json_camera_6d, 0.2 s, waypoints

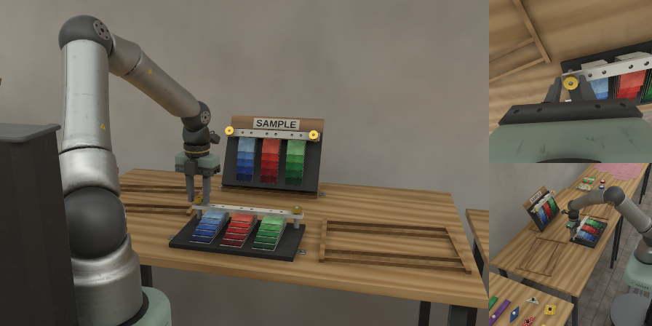R -122 93 1327, 1 96 28, 92 10 -39, 35. Base. Camera 533, -1 -96 -28
{"arm": {"position": [-0.122, 0.093, 1.327], "rotation": [0.399, -0.264, 0.878, 0.917, 0.105, -0.385], "gripper": 0.035}, "base": [0.000, 0.000, 0.000]}

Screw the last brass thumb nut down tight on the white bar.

{"arm": {"position": [-0.122, 0.092, 1.326], "rotation": [0.001, -0.283, 0.959, 1.000, -0.008, -0.003], "gripper": 0.035}, "base": [0.000, 0.000, 0.000]}
